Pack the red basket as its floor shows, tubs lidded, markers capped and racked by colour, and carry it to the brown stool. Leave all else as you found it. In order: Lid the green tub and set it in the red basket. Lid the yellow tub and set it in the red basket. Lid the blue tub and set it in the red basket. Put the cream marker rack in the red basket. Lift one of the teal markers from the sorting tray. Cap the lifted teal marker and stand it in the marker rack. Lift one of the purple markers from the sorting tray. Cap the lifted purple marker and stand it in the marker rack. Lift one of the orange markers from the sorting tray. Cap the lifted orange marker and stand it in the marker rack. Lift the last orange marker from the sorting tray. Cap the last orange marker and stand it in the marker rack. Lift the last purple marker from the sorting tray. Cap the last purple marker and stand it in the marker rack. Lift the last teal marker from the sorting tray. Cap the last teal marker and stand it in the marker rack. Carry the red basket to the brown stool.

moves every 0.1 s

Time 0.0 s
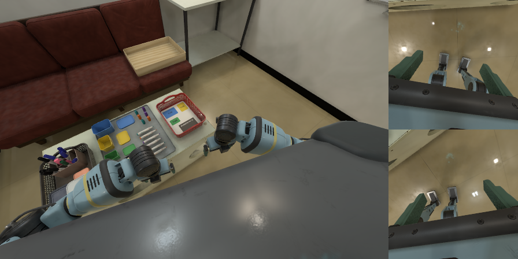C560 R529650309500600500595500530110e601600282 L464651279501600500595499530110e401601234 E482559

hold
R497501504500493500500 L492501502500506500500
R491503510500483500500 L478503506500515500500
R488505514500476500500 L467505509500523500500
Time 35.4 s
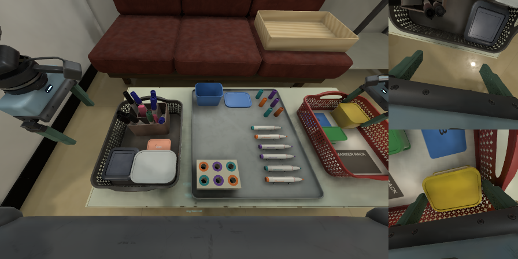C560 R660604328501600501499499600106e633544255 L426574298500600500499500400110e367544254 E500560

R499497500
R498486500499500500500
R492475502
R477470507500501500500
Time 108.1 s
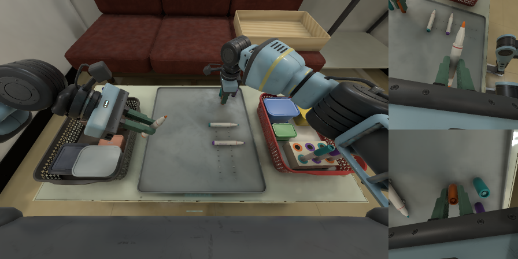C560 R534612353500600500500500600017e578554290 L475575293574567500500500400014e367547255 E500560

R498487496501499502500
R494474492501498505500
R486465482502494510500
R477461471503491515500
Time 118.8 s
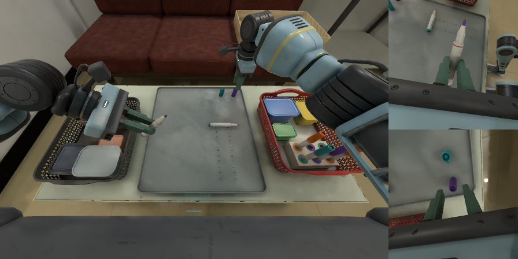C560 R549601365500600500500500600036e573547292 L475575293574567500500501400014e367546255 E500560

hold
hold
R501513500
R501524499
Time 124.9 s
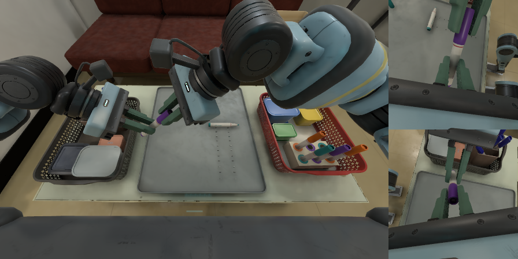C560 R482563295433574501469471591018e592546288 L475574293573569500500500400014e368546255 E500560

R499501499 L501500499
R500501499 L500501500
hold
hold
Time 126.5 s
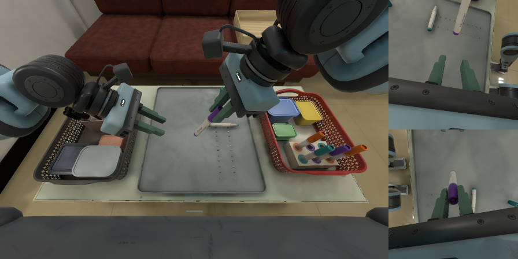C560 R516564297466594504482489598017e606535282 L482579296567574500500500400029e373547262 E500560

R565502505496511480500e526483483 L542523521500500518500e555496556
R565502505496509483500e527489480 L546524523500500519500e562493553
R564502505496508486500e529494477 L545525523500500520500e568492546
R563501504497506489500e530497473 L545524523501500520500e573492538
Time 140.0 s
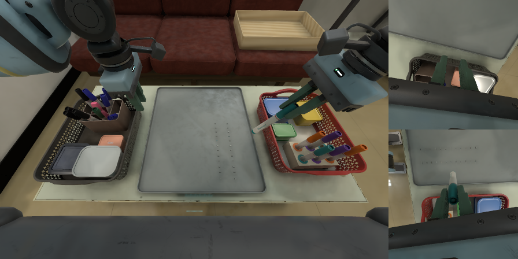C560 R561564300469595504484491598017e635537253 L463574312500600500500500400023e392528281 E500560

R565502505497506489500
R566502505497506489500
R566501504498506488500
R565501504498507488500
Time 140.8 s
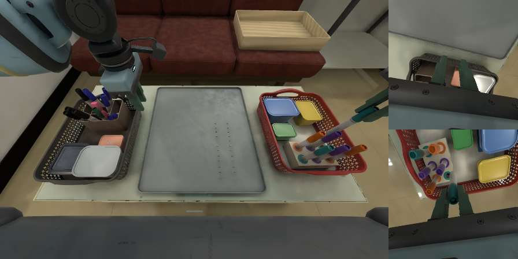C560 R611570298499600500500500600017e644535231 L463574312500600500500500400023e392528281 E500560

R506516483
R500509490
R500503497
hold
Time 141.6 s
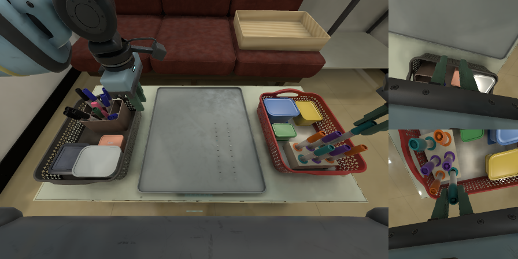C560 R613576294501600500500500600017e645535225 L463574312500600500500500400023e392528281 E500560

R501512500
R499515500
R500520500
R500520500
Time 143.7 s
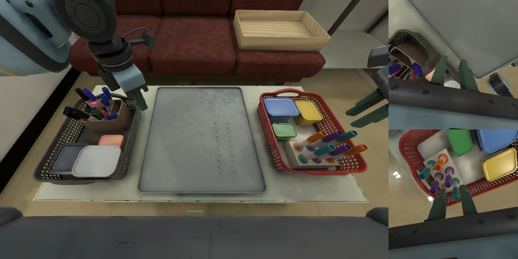C560 R600569297502600500528500596025e642535237 L463574312500600500563500423023e392528281 E500560

R456503510500527500500 L500500500500471500500e499495499
R455505511501527500500 L500500501500470500500
R455505511501528500500 L500500500500470500500
R454505510501528500500 L499501500500471500500
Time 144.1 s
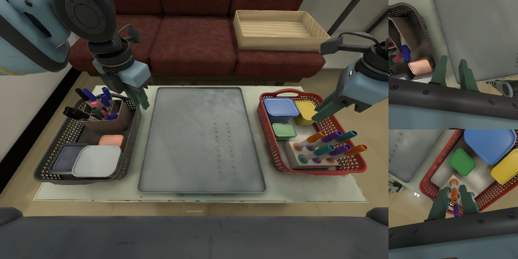C560 R580570302501600500564499577025e635537253 L463574312500600500591500459023e392527281 E500560

R454505510501527500500e477500534 L500500500500471500500
R455504511501527501500e475492532 L500500500500471500500
R455504511501528501500e474492530 L500500500500478500500
R455504510500528500500e471497530 L500500500500490499500
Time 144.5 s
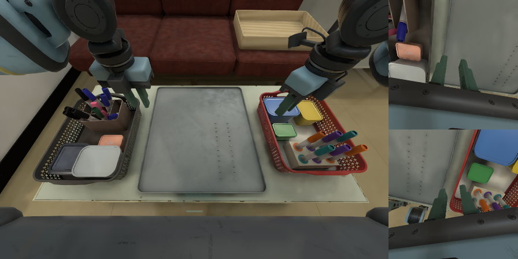C560 R560572307500600500590500544025e623535268 L463574312500600500600500497023e392526281 E500560

R457504510500526500500e468500529
R460504510501524500500 L500500500500500500500
R467503508501521500500
R474503506501516501500
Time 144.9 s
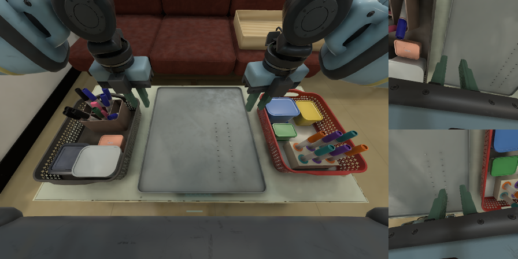C560 R542574311501600499600499509025e610535279 L463574312500600500600500500023e392526281 E500560

R483502504501510501500
hold
R499500500500501500500
hold
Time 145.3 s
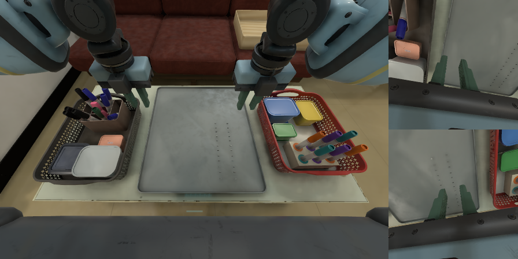C560 R538574312500600500600500500025e607536282 L463574312500600500600500500023e392526281 E500560

hold
B500499500
B500497500
B500494500
B501490500
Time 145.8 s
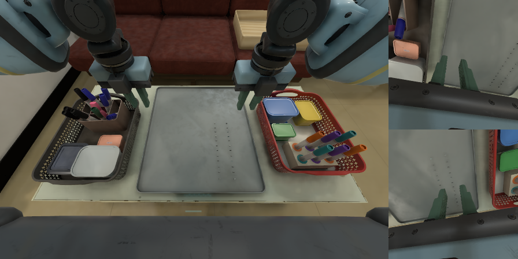C560 R538574312500600500600500500025e607536282 L463574312500600500600500500023e392526281 E500560

B501487500
B501484500
B501481500
B502478500
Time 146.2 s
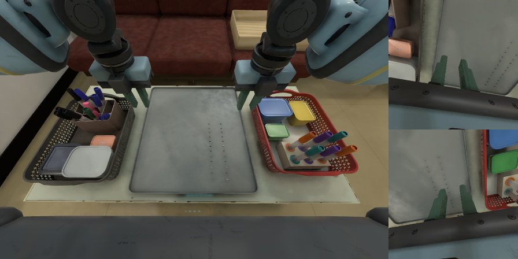C560 R538574312500600500600500500025e607536282 L463574312500600500600500500023e392526281 E500560

B502475500
R500500501 B502472500
B502470500
B502469501
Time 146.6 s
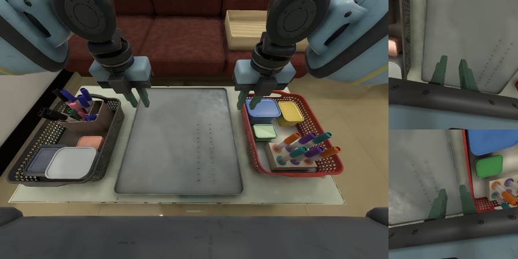C560 R538574312500600500600500500025e607536282 L463574312500600500600500500023e392526281 E500560

B503467501
B503465500
B502464500
B502463500
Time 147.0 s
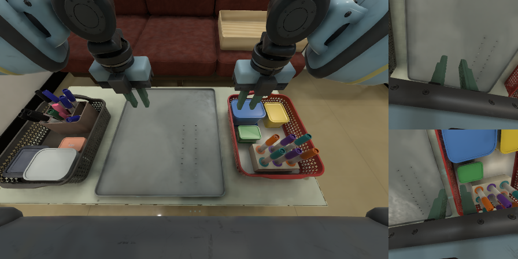C560 R538574312500600500600500500025e606536282 L463574312500600500600500500023e392526281 E500560

B503462500
L500500500 B503461500
B503461500
B503462500
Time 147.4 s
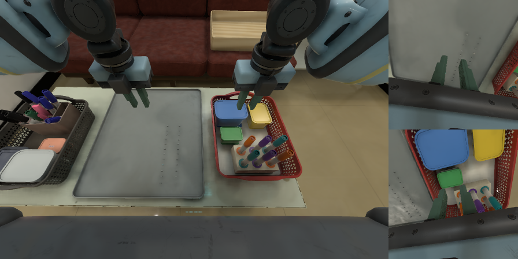C560 R538574312500600500600500500025e609536282 L463574312500600500600500500023e394526281 E500560

B503462500
B502463501
B502464501
B502465500
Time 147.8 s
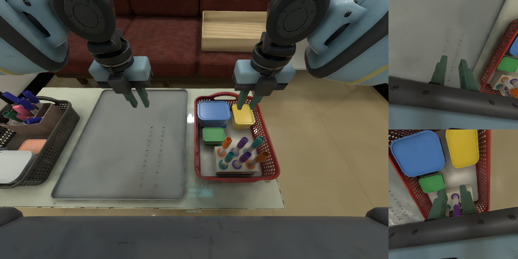C560 R538574312500600500600500500025e606536282 L463574312500600500600500500023e392526281 E500560

R500500500 B503467500
B503469500
B502471500
B501473500
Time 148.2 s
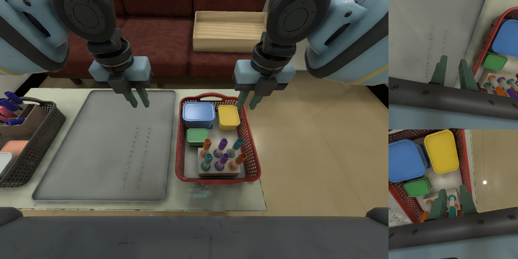C560 R538574312500600500600500500025e607536282 L463574312500600500600500500023e392526281 E500560

B501475500
B502478500
B502481500
B501484500
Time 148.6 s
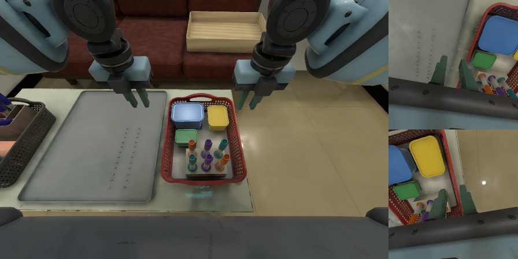C560 R538574312500600500600500500025e607536282 L463574312500600500600500500023e393526281 E500560

B501487500
B501490500
B500494500
B500497500
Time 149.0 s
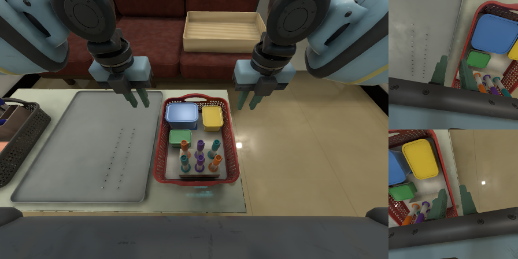C560 R538574312500600500600500500025e606536281 L463574312500600500600500500023e392526281 E500560

hold
hold
hold
R496513494500500502500 L506513495500500498500
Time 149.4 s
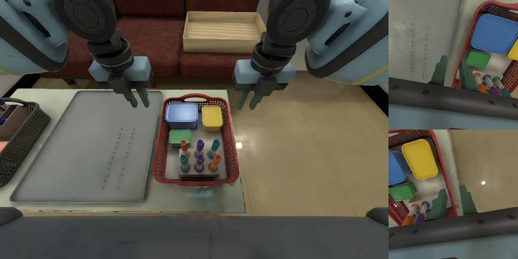C560 R538574312500600500600500500025e607536282 L463574312500600500600500500023e392526281 E500560

R491527489500500505500 L512528489500500496500
R489534487500500506500 L514535487500500494500
R489533487500500506500 L515534487500500494500
R491528488500500505500 L512528489500500495500
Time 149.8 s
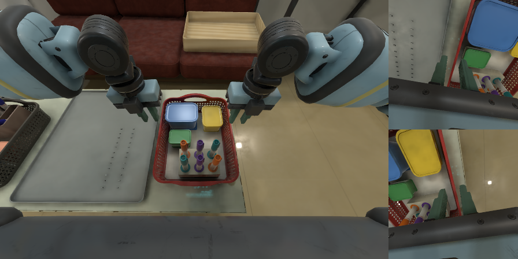C560 R534587307492600500600508500025e609545279 L469588307508600500600492500023e391535281 E500560

R494521491500500504500 L509521491500500496500e499509499
R496511495 L505511495e498503499
L502503499
R500500500
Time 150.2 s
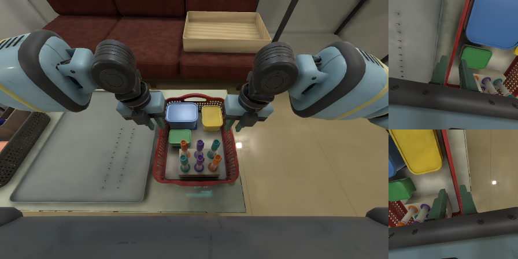C560 R532593304489599500599511500025e609548278 L471593305511599500599489500023e391537281 E500560

hold
hold
hold
R501513500500501500500 L501509498
R501524499500503500500e503509496 L502517496
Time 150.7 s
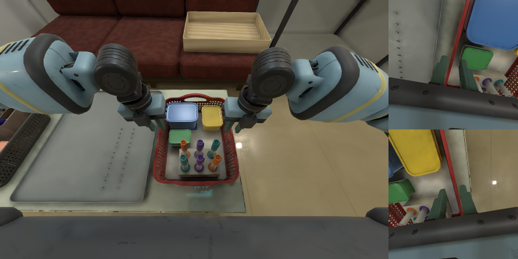C560 R532597304489599500599511499025e610549278 L471596304511599500599489500023e391538281 E500560

R501525499e503509496 L502521495500501500500
R500520500e502508497 L501520496
R500513500 L501518498
R500506500 L500514499
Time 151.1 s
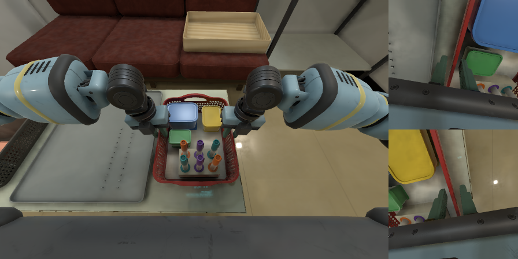C560 R532605304489599500599511497025e610553277 L472604303511599500599489499023e392543280 E500560

L500508500
L500504500
hold
hold
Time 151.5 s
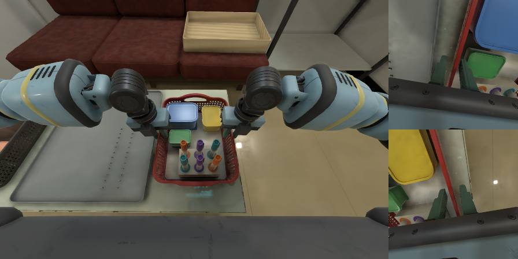C560 R532605304489599500599511497025e610553277 L472606303511599500599489499023e392544280 E500560

R500500500500500500474 L500500500500500500476
hold
hold
hold
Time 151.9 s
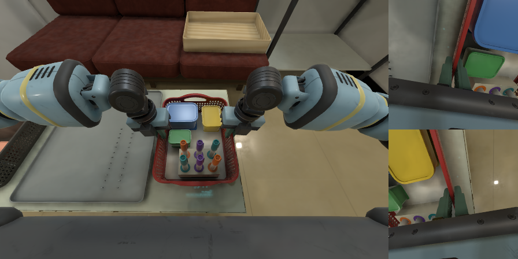C560 R532605304488599501599512498007e610553276 L472606303513599500599487499006e392544280 E500560

hold
hold
R501499500 L499499500
R501495499e496504499 L499495500e502505499
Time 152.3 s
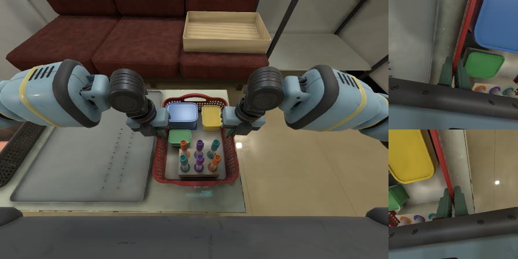C560 R532605304487599501599513498007e611553276 L472606303513599500599487498006e391544280 E500560

R501488499500501498500e495505497 L499488500e503507497
R500482500e494499497 L499482499e503502496
R501477500e493494497 L499477499e504497496
R501473500e493490497 L499474500e505493496
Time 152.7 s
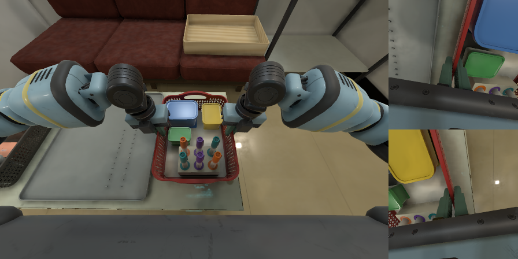C560 R532602306487599501599513498007e609560276 L472603304513599500599487498006e392552279 E500560

R501475500e493487497 L499475500e505489496
R501478500e494485496 L499478500e505487496
R501479501e494484496 L499479500e506486496
R501478501e494483496 L499478500e506485496
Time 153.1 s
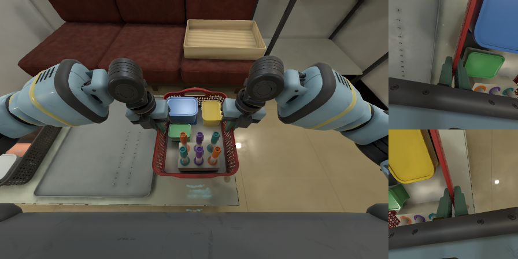C560 R532601309487599501599513498007e607564276 L472603308513599501599487499006e393557280 E500560

R501480500501501498500e494483496 L499479499e506484495
R501480500e494482495 L499480500e506483495
R501479500e493481496 L499479500500500502500e506482495
R501478500e493481496 L499478499e506483495
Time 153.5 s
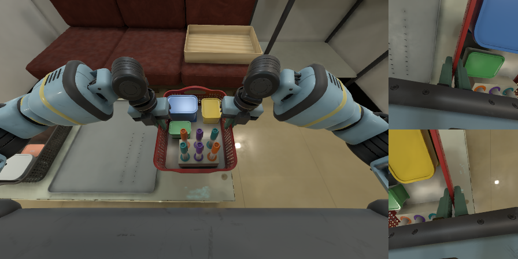C560 R532603313487599501599513498007e606567277 L472604312513599501599487498006e394560280 E500560

R501479500e493482496 L499479499e507484495
R501480501e493482496 L499481500e507483495
R501480500e493482496 L499481500e507483495
R501480500e493482496 L499480500e507484495
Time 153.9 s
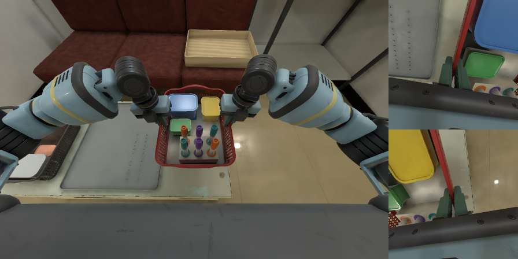C560 R532605316487599501599513498007e604569278 L472606315514599501599486498006e396563281 E500560

R500481500e493483496 L499481499e508485495
R501481500e492484496 L499482499e508486495
R501483500499501498500e491486495 L499484499e509488495
R500488500499501497500e491489494 L499488499499500503500e509491494
